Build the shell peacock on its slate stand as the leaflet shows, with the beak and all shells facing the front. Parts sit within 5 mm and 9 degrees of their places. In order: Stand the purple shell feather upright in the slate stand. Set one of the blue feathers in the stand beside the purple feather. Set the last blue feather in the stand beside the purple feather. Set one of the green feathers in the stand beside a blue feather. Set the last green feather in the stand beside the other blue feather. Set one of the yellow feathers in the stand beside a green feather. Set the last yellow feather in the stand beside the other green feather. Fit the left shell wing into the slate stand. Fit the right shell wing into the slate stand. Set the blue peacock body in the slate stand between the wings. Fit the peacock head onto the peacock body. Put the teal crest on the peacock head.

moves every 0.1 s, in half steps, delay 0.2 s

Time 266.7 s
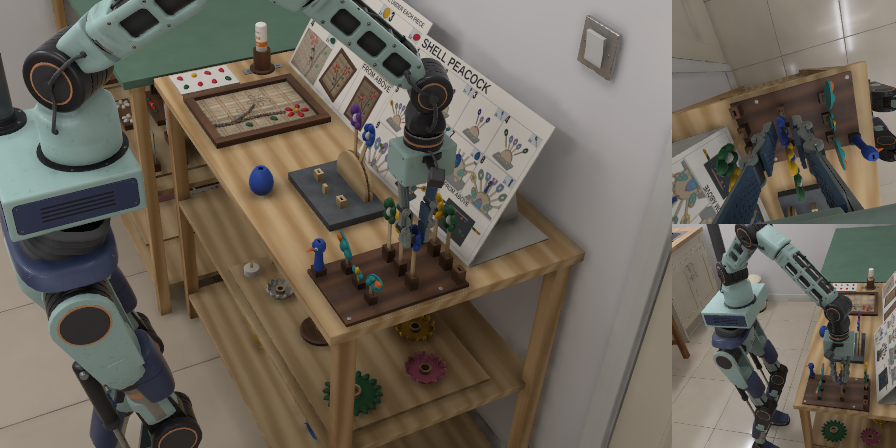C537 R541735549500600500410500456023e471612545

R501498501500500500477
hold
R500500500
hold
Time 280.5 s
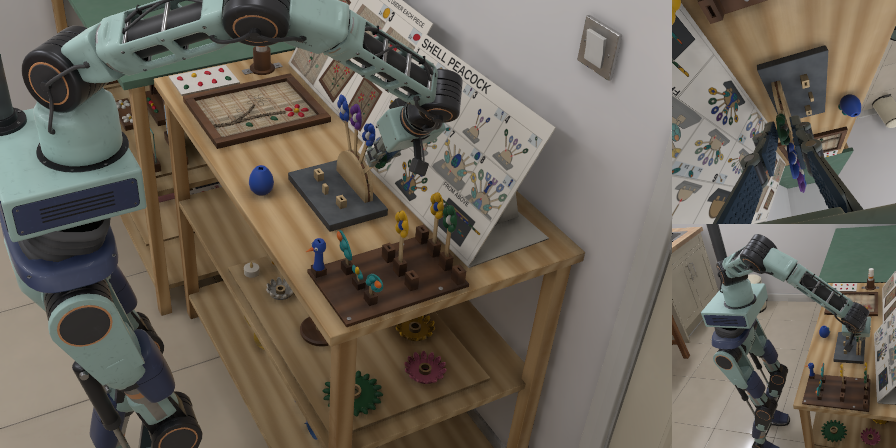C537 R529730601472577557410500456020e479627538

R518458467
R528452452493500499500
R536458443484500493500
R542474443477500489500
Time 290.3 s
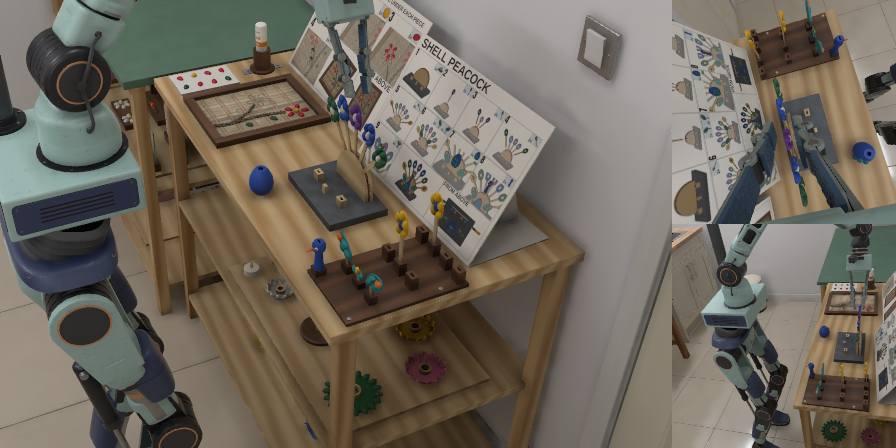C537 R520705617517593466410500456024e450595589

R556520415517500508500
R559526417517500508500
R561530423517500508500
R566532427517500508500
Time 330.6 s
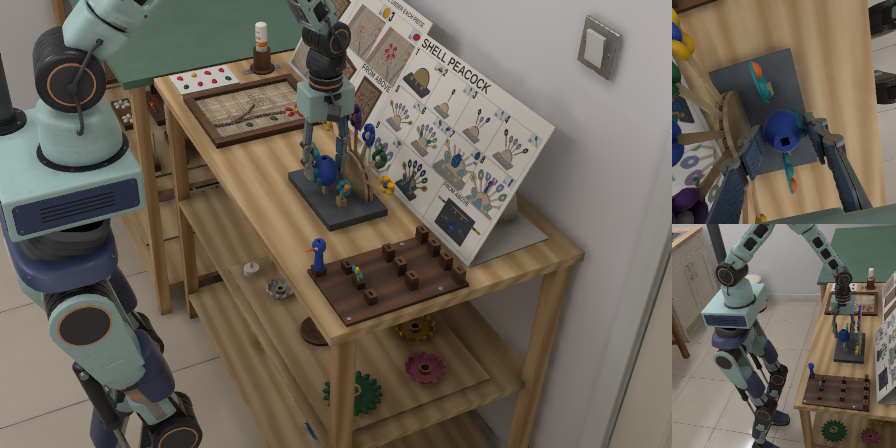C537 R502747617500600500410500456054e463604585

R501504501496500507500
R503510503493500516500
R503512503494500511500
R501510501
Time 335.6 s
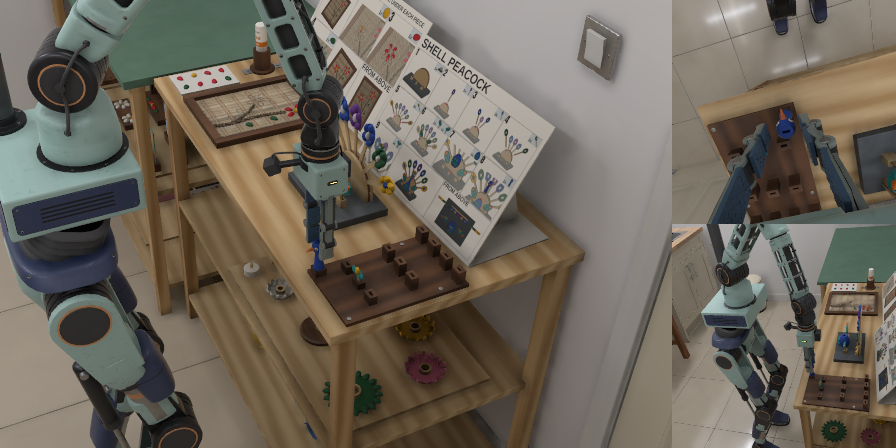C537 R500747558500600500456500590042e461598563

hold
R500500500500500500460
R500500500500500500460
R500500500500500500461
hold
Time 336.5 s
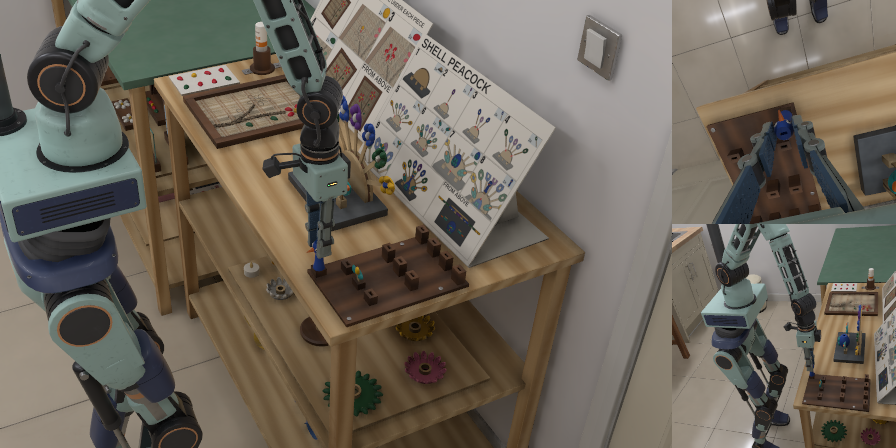C537 R500747558500600500456500590024e461598563

R499466501
R500460500
R499458510
R499456524
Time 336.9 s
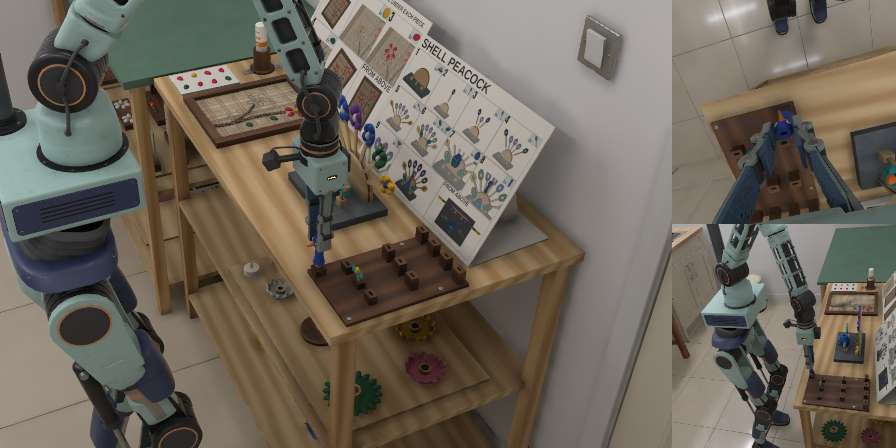C537 R500742558500600500456500590024e456594564

R495456545
R492456568
R494460584
R497464589
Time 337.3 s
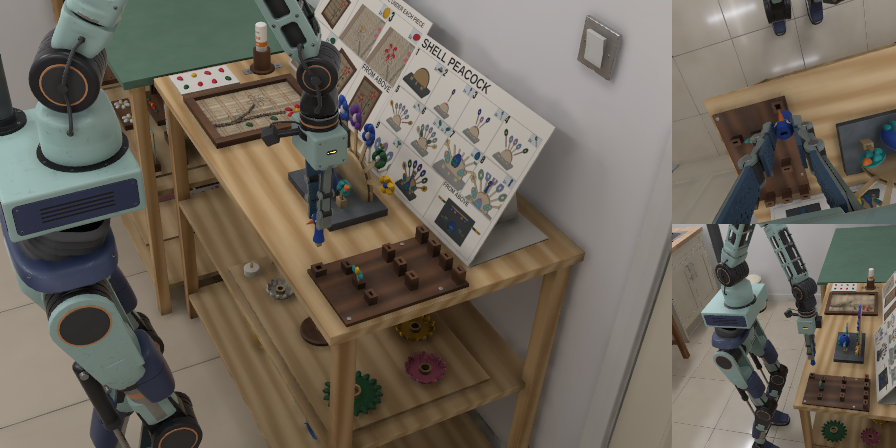C537 R500732565500600500456500590024e447589569

R499472592
R501480593
R505488595
R509496593
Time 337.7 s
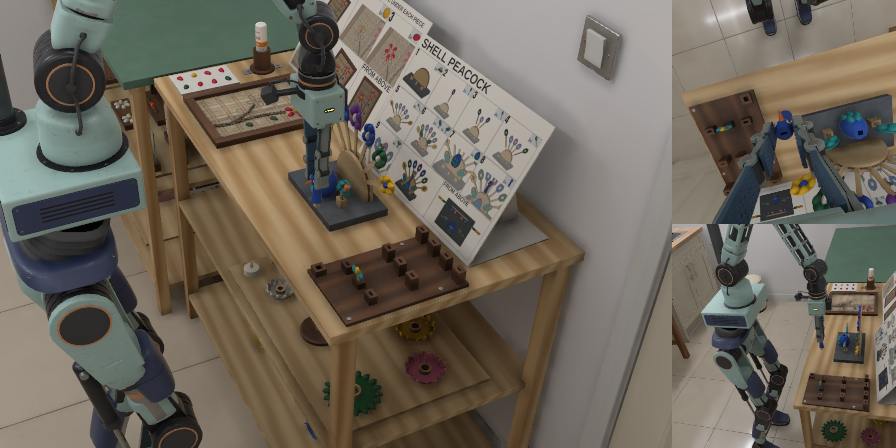C537 R499725585500600499456501590024e442587577

R509500593
R511504592
R511510581
R509518556
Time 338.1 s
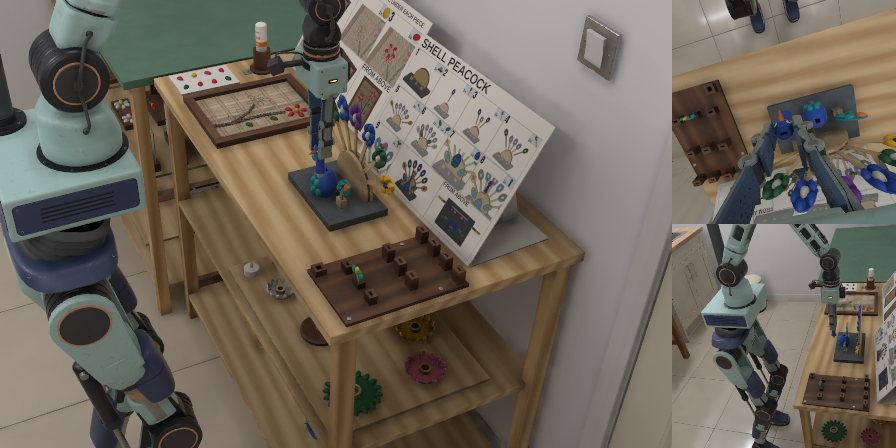C537 R500724606500600499456501590024e444590586

R506518534
R504512513
hold
hold
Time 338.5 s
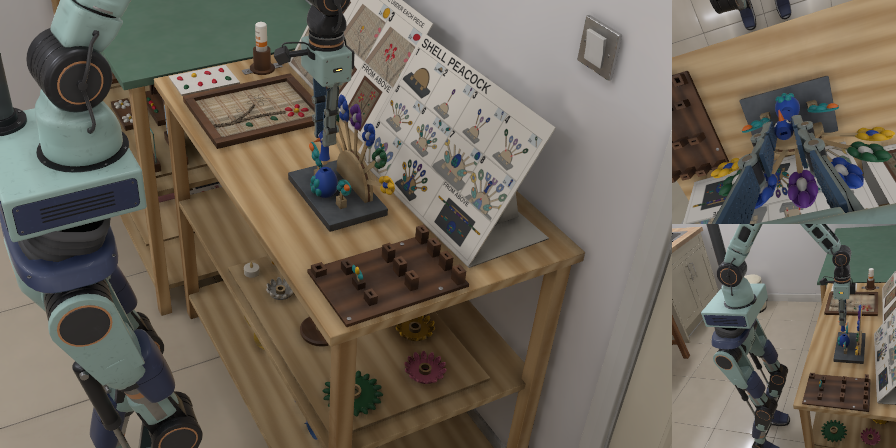C537 R502727617500600499456500590024e447594591

hold
R500500500
hold
R499506501499500499500
R499514504493500496500
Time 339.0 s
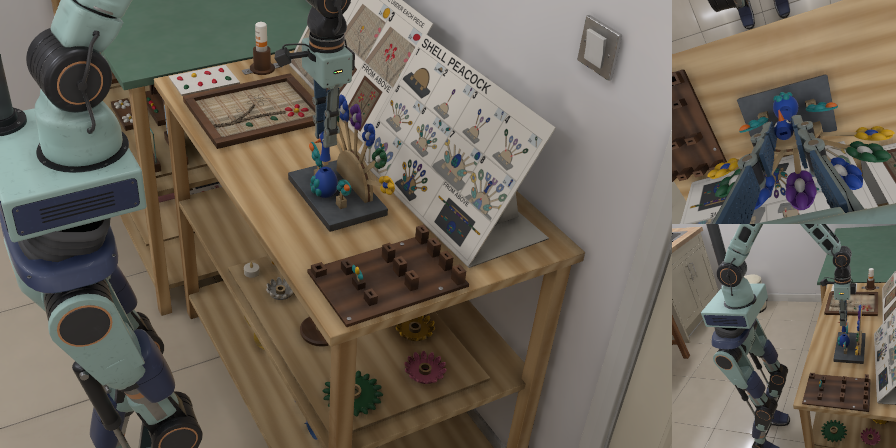C537 R502728617500600500456500590024e447594591

R499518507491500494500
R499514504
R500512500
R501514499
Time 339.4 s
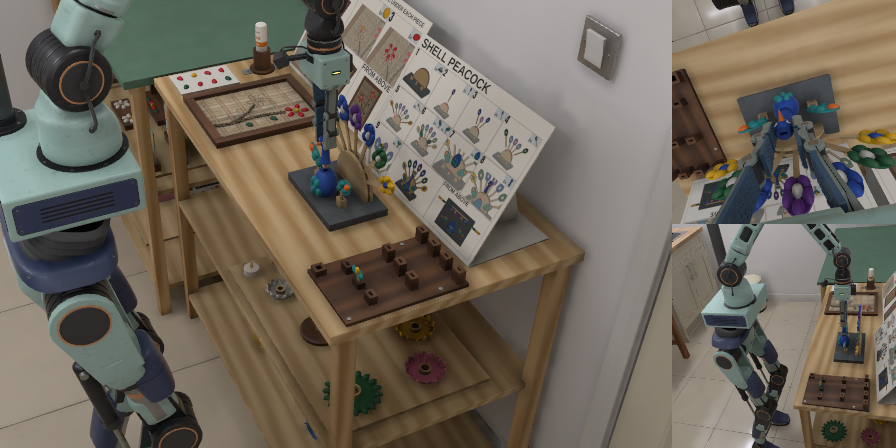C537 R502731618503600496456505590024e447595595

R500516500
R500514500
R500510500
hold
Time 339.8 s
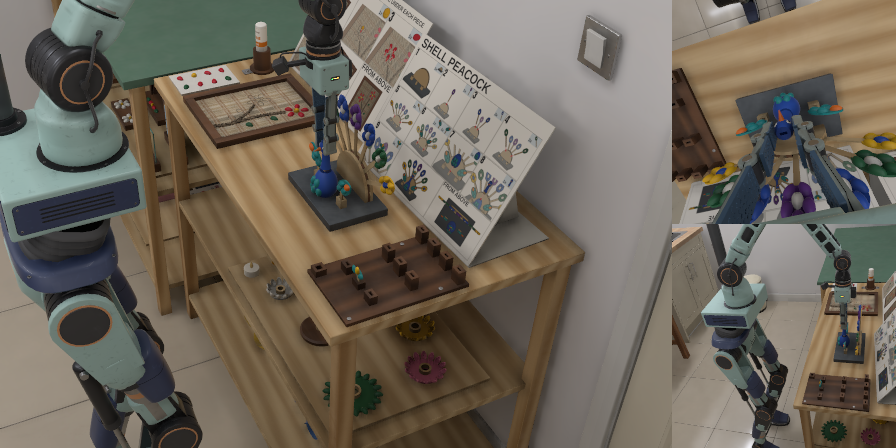C537 R502734618503600496456505590024e449597595

hold
hold
R500500500500500500513
hold
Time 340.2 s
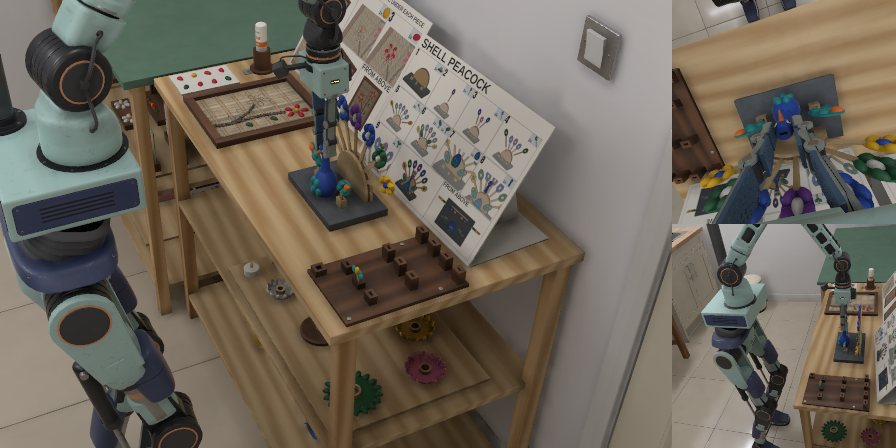C537 R502735618503600496456505590024e449597596

hold
hold
R499486499500498500500
R500458497500496500500
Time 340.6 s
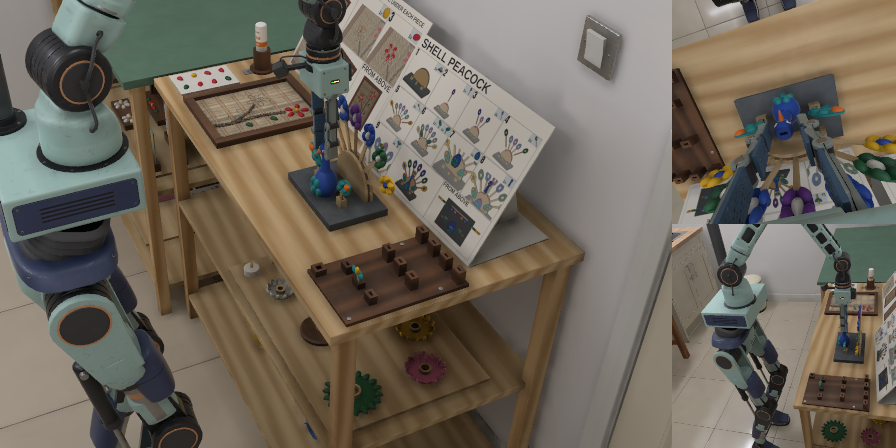C537 R502735618503600496456505590037e449597596

R503452483500488500500
R507476462500476500497
R512502445499468501500
R514512440500464503500
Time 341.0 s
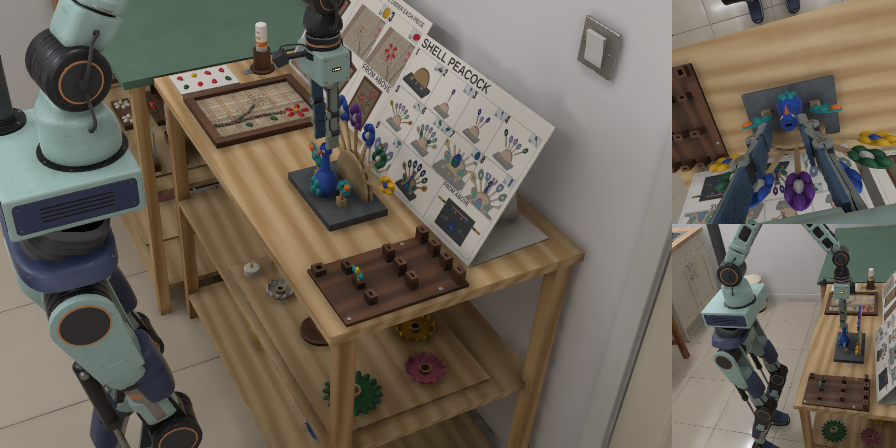C537 R503727614504600496447505585037e446593590

R512512442500464503500
R512512439499464501500
R515512442499464501497
R514514443500466503500
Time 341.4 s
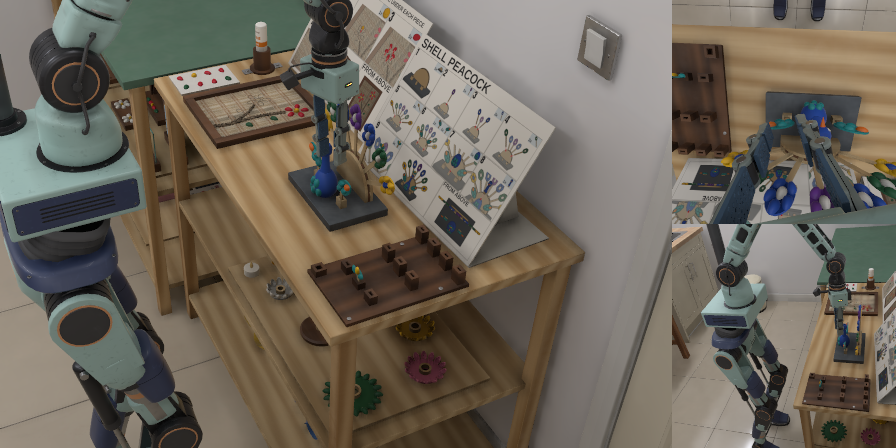C537 R506730601503600497426504567034e450593582

R512514442500466500500
R512512442500464500500
R512512442499464501497
R514512440499464501500
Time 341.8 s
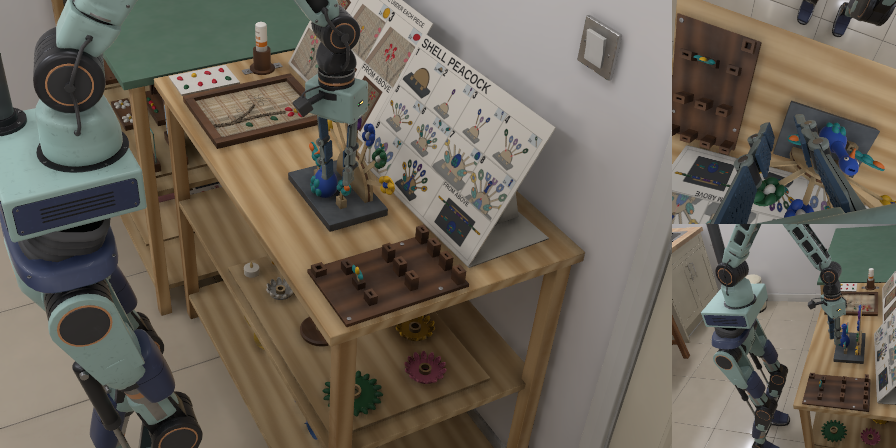C537 R509733588503600498410503544031e454594574

R514512443500466503500
R512512442500466503500
R512514442500464500497
R512512442500464500500
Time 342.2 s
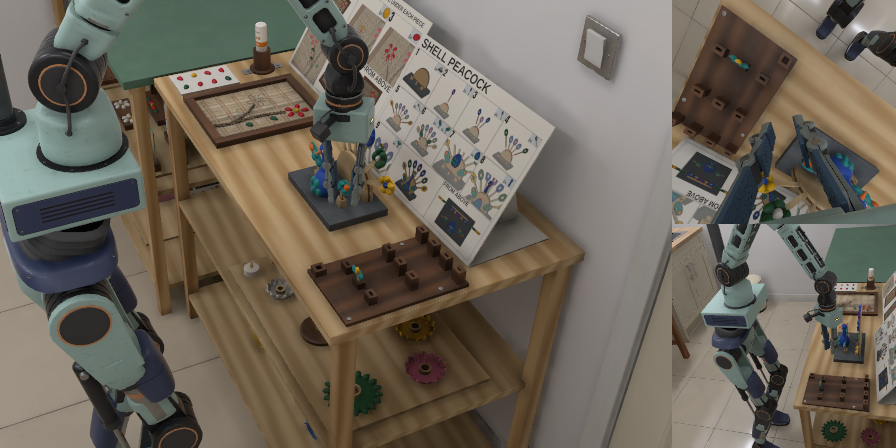C537 R512735575501600499402501519028e457596565

R512512442499464501500
R514512443499464501500
R512514442500466500497
R511516443501466501500
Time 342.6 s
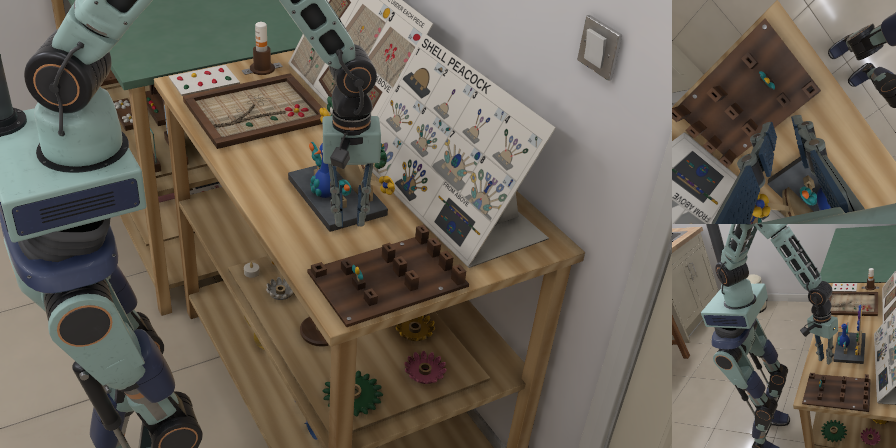C537 R515738563501600499400501491025e460598555

R512522450500464503500
R508534460499464501500
R507548473500470500500
R503556486500482500500
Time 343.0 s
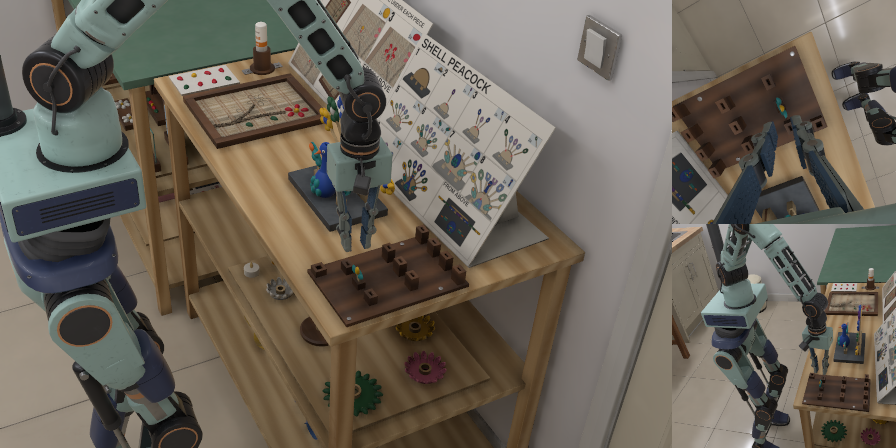C537 R517743552500600500407500464022e463603545

R501552496499492499500
R500536500
R500516500
R499506499500500500500
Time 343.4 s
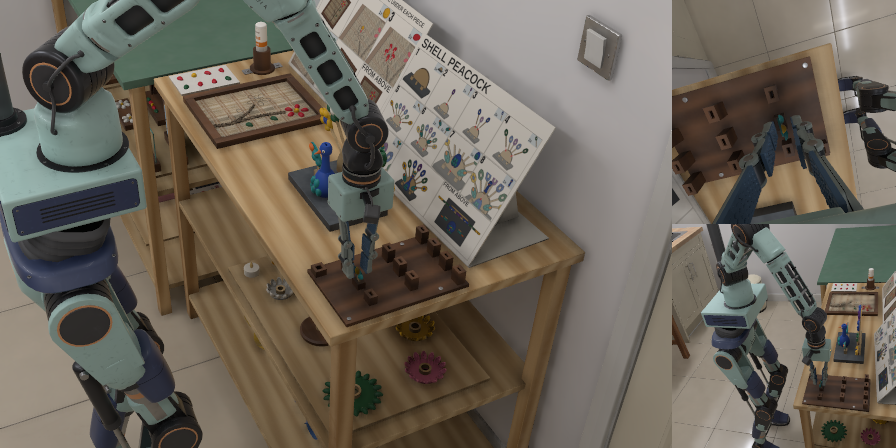C537 R517754550500600500410500456022e469610543

R500502500
hold
hold
R500500500500500500478
hold
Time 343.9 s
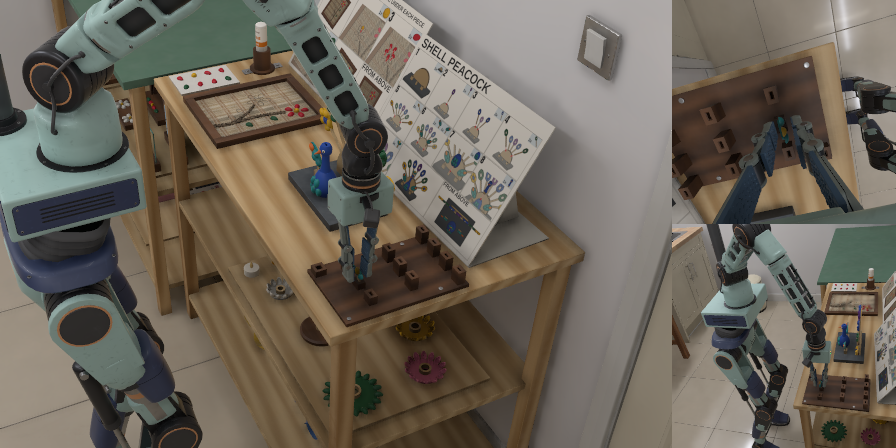C537 R517755550500600500410500456022e470611543

hold
hold
hold
hold
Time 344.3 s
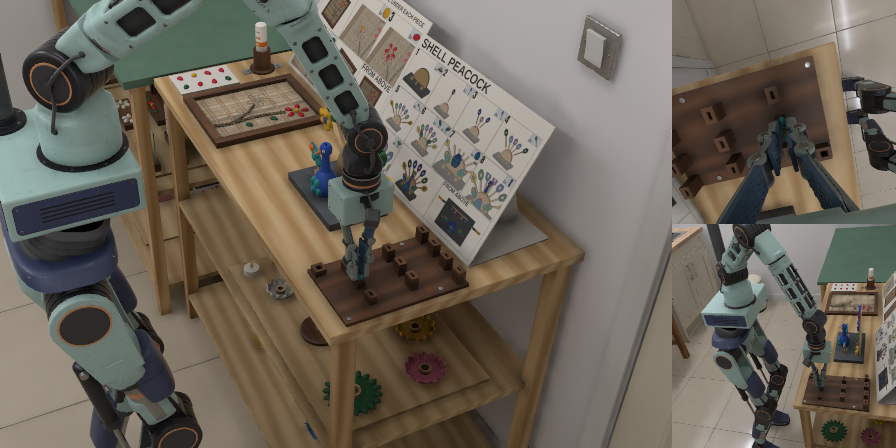C537 R517755550500600500410500456008e470611543

R499492499
R499478499
R497466500
R497460500
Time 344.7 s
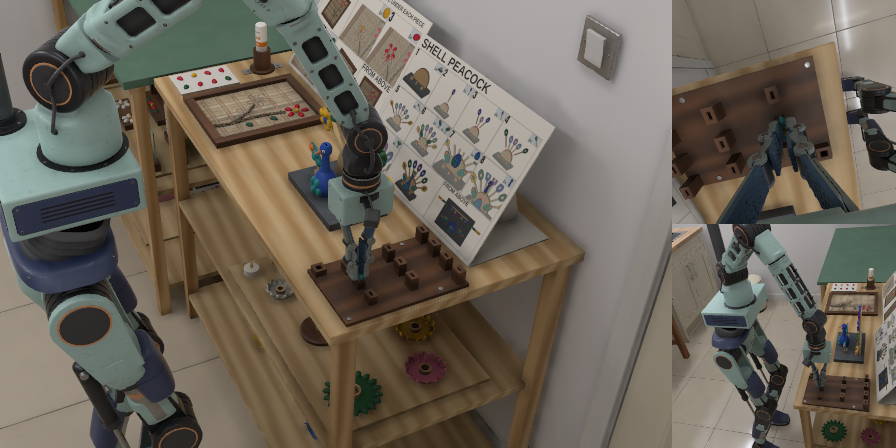C537 R517754550500600500410500456007e469609543

R497454509e475470512
R493446521
R486442540
R478436560
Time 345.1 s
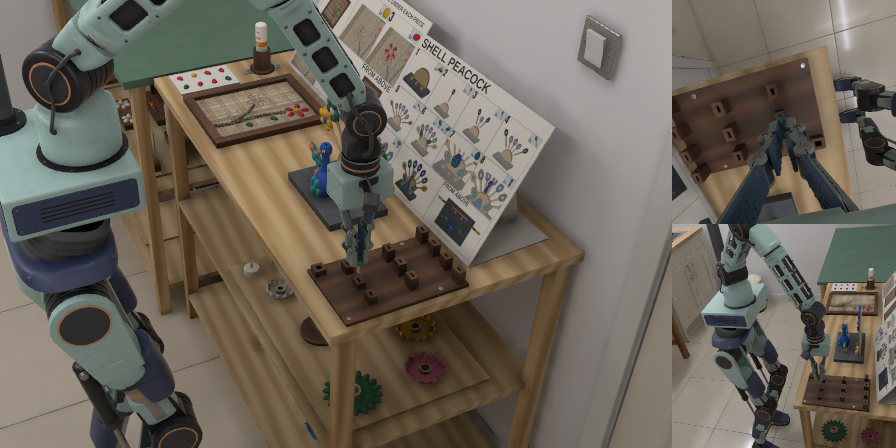C537 R517744551500600500410500456007e462602545

R475434571
R472436574
R474440575
R475448579
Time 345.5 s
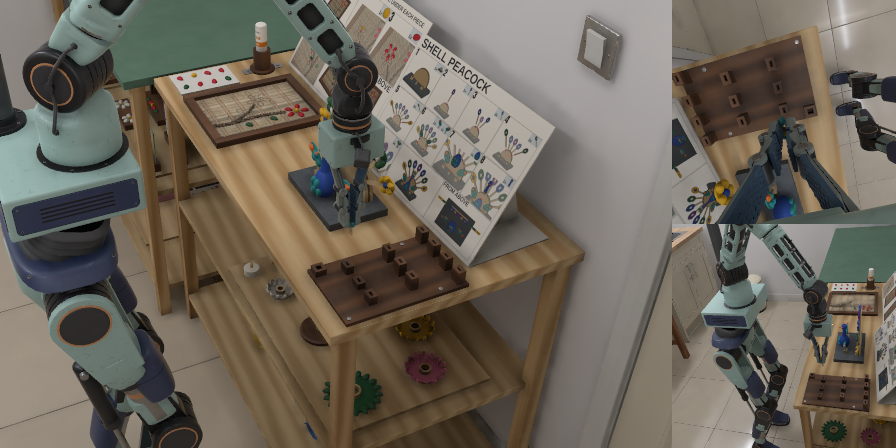C537 R512730564501600500410500456007e452593553

R477458589
R480468595501500501500
R483480598
R484492599
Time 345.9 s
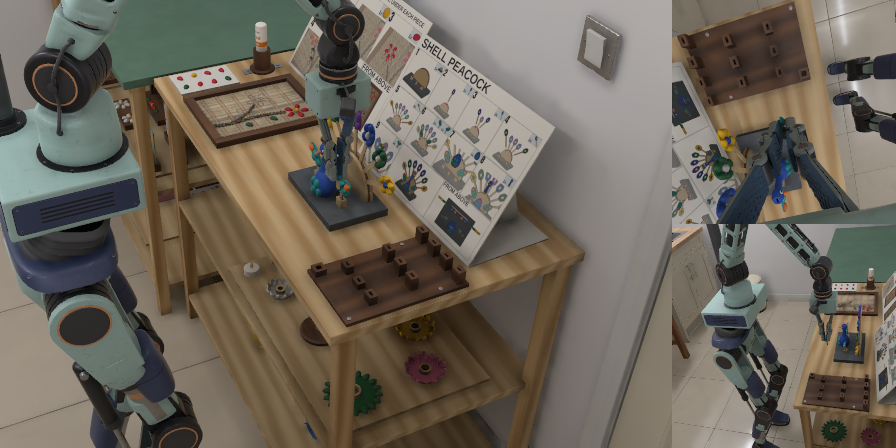C537 R506719583500600499410500456007e446588561

R487500602
R485504601
R490506588
R494510567
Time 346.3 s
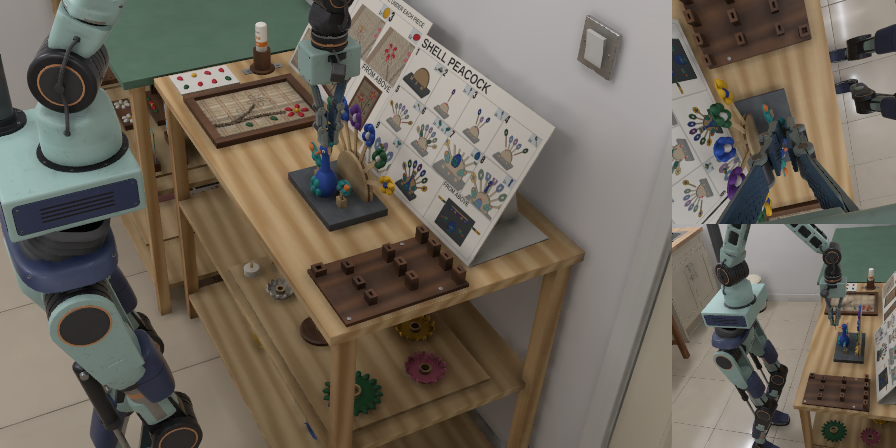C537 R503718605499600500410499456007e448589570

R498512542
R500510517
hold
hold
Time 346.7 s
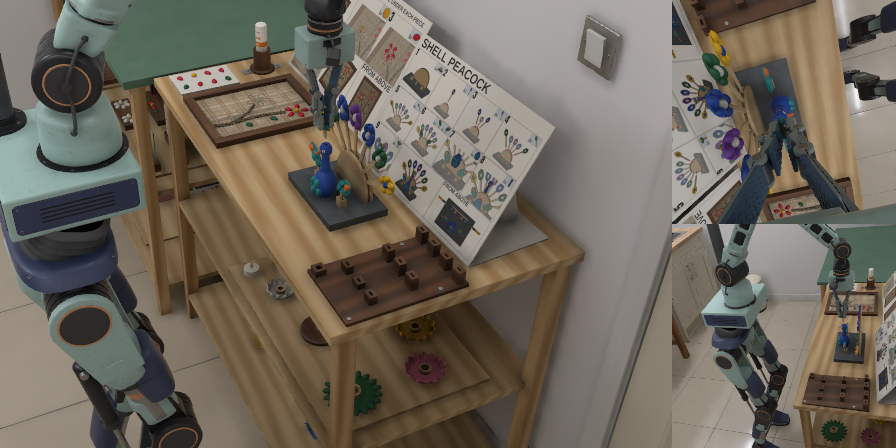C537 R501720617499600499410499456007e450592575

R500500500
hold
hold
R504510501497500503500
R506518503496500507500
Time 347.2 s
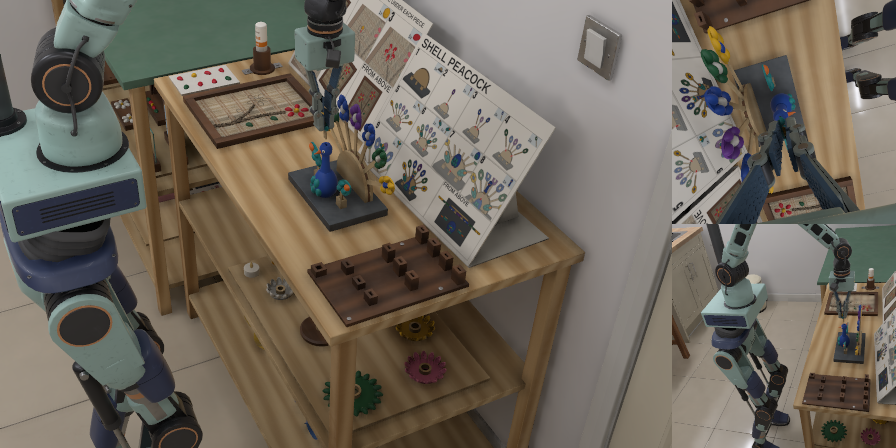C537 R501720617500600500410500456007e450592575

R504518501
R503512500
R500510500
R499512501
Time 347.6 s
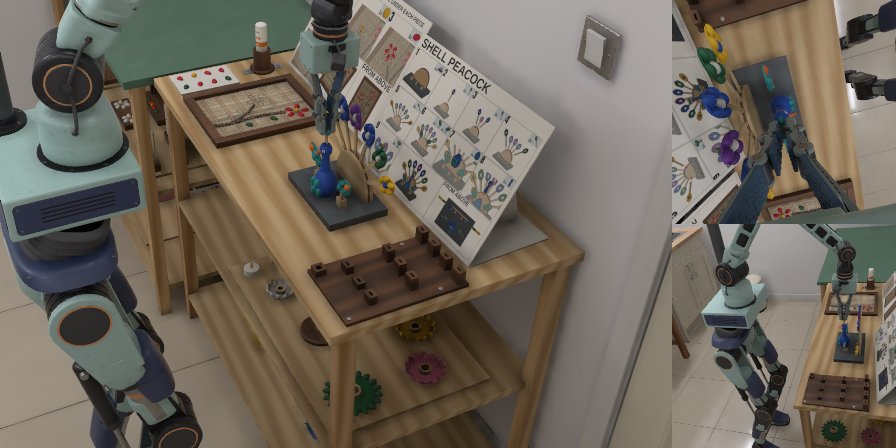C537 R502723618496600498410496456007e454595576

R500512500
R499510499
R500506500
R500502500
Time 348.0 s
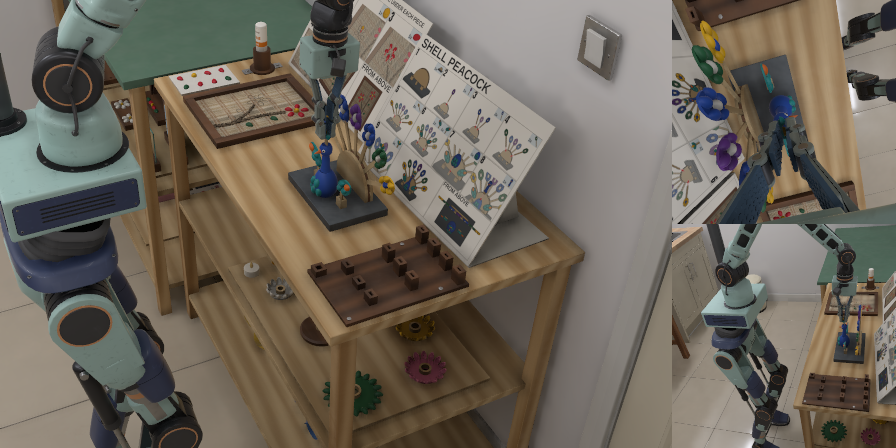C537 R502726618496600498410496456007e456596577

hold
hold
R500500500500500500512
hold
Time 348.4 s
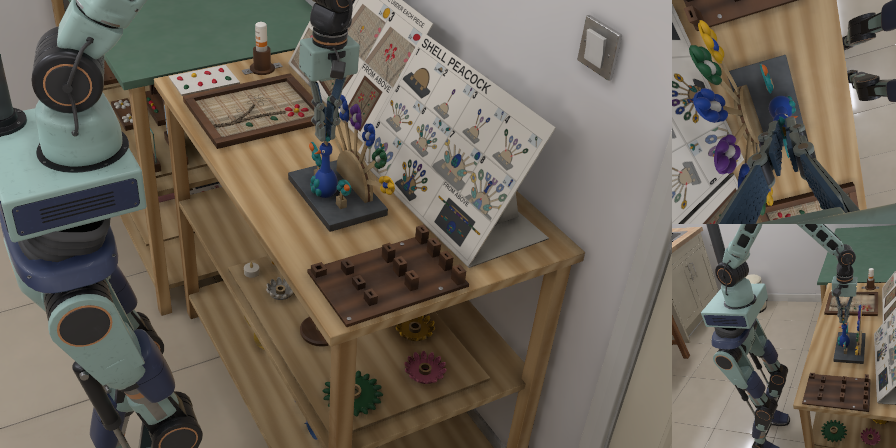C537 R502726618496600498410496456007e456596577

hold
hold
R500496500
R500472500
